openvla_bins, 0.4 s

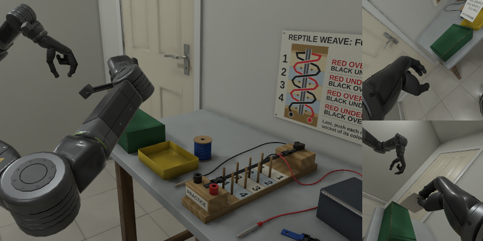R -180 -108 875, -17 32 93, -28 -92 26, 0, tips 15 40 124, 24 51 126, 6 50 125, -10 43 56, -22 42 51. L -429 -171 1113, 1 94 35, -93 13 -33, 28, tips 15 -26 124, 24 -68 125, 7 -69 125, -10 -40 66, -21 -39 60. Base. Camera 440, -1 -94 -34

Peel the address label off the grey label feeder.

128 128 128 128 128 128 0 128 128 128 128 128 128 128 128 128 128 128 128 128 128 128 128 128 128 128 128 128 74 128 128 128 128 128 128 128 128 128 128 128 128 128 128 128 121 160 126
